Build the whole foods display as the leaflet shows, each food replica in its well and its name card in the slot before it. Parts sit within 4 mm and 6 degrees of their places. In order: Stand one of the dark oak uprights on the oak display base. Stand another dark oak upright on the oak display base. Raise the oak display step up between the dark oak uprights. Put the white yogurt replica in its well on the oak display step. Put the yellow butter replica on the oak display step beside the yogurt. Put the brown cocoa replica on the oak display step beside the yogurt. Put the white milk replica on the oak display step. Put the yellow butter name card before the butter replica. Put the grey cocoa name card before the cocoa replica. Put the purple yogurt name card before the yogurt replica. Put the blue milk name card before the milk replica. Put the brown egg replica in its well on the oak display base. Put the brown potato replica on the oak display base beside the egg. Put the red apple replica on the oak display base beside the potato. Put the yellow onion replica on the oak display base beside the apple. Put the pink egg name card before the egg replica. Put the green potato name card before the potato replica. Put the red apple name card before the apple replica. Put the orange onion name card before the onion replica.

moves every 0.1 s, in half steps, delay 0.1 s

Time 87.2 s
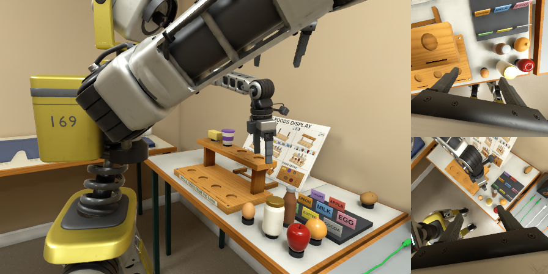C514 R540492398502587550600500495077e528472305 L550563445509600502515501401091e498497502

L566518420498512510500
L569536453499510508500
L568556489497508507500
L550570510499506504500
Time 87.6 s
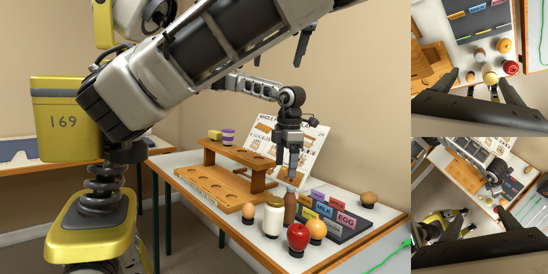C514 R540492398502587550600500495077e528472305 L564569431501600501507501400091e513501484

L529572515
L511546511
L504516506
L501502503500500500500
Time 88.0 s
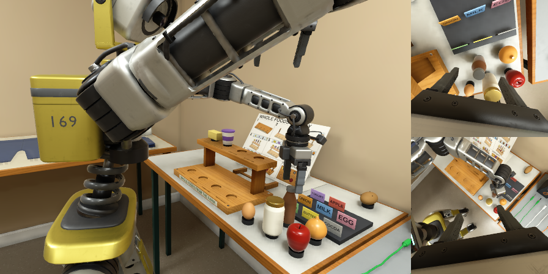C514 R540492398502587550600500495077e528472305 L569580433500600500505500400091e516509479

hold
hold
L498526499500500500479
L498554499
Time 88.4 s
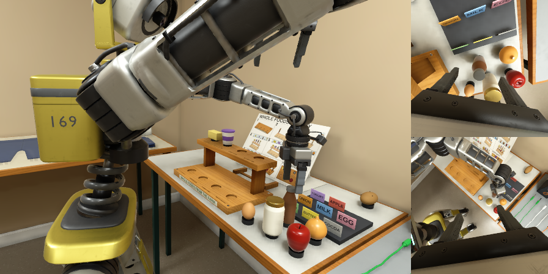C514 R540492398502587550600500495077e528472305 L569581433500600500505500400090e516509479

L498570499
L500566500
L500556500
L499544502
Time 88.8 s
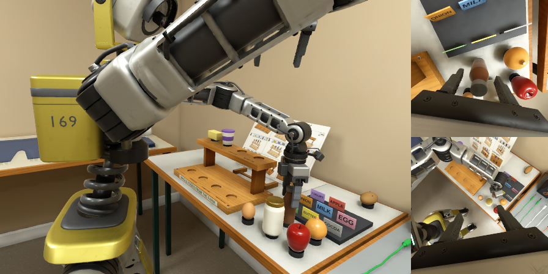C514 R540492398502587550600500495077e528472305 L569595433500600500505500400070e516516477

L500526500
hold
L500500500
hold
hold
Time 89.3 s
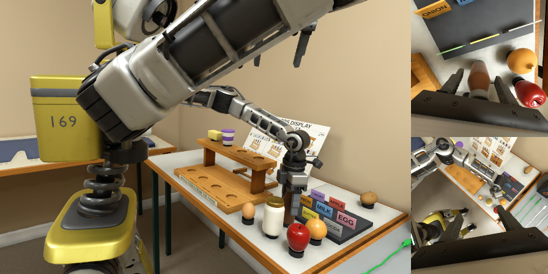C514 R540492398502587550600500495077e528472305 L569599433500600500505500400070e516519476

hold
L500498500500500500468
hold
L500500500
hold
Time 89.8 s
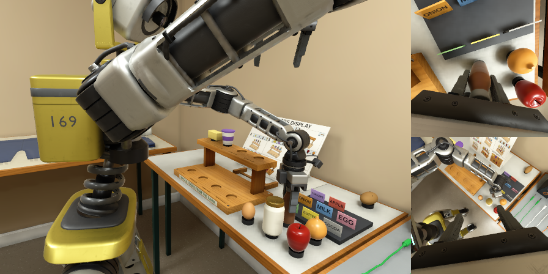C514 R540492398502587550600500495077e528472305 L569599433500600500505500400043e516519476

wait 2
L499474502e500478506
L497444507
L492416521
L485406535
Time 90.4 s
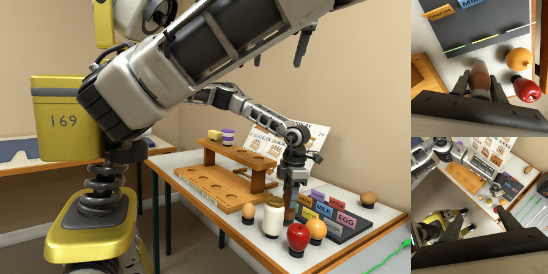C514 R540492398502587550600500495077e528472305 L569594434500600500505500400043e516515478

L483400545
L479402550
L478404554
L476408559500500500500
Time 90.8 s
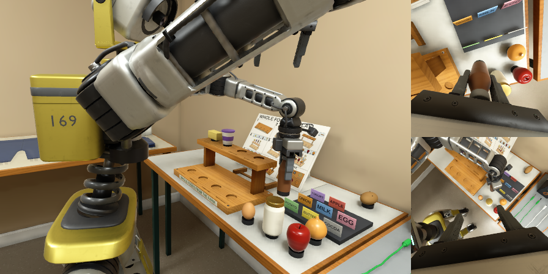C514 R540492398502587550600500495077e528472305 L565573443500600500505500400043e510504488

L473416567
L468428575
L465446587
L462464595
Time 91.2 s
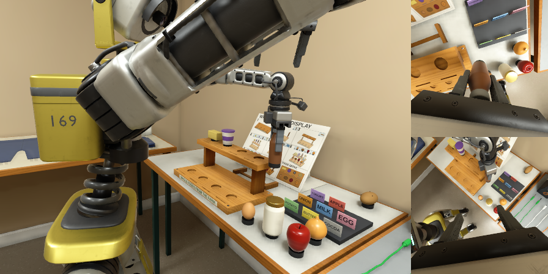C514 R540492398502587550600500495077e528472305 L559556457501600500505500400043e500496499

L458482600e432496551
L458494602e429502548
L457500603e429504542
L459502604
